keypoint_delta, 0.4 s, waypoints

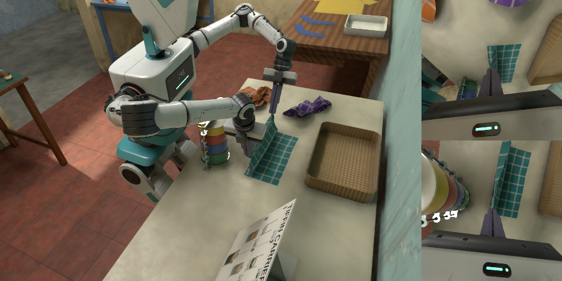R 88 739 760, 11 96 25, 91 0 -42, 2. L 213 736 998, -21 87 -45, 91 0 -42, 2. Base. Camera 855, -4 66 75, 100 6 0

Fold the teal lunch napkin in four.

R519521490505500496497500499 L521521489497500502505500498 B500500500
